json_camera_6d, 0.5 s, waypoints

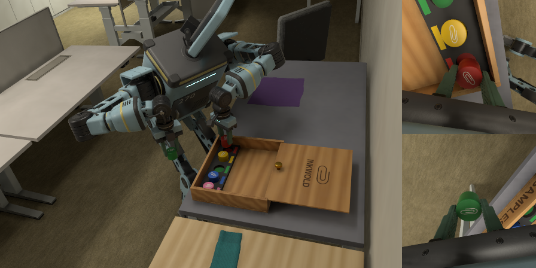R -119 68 1497, 13 81 58, 90 -34 28, 40. L 106 22 1587, 14 81 57, -63 -37 68, 40. Base. Camera 1017, -13 -81 -57
{"right": {"position": [-0.119, 0.068, 1.497], "rotation": [-0.419, -0.484, 0.769, 0.899, -0.339, 0.276], "gripper": 0.040}, "left": {"position": [0.106, 0.022, 1.587], "rotation": [-0.764, 0.459, -0.454, -0.630, -0.374, 0.681], "gripper": 0.040}, "base": [0.000, 0.000, 0.000]}

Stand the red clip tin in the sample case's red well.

{"right": {"position": [-0.120, 0.068, 1.497], "rotation": [-0.419, -0.484, 0.769, 0.899, -0.339, 0.276], "gripper": 0.029}, "left": {"position": [0.111, 0.034, 1.591], "rotation": [-0.764, 0.459, -0.454, -0.629, -0.374, 0.681], "gripper": 0.028}, "base": [0.000, 0.000, 0.000]}
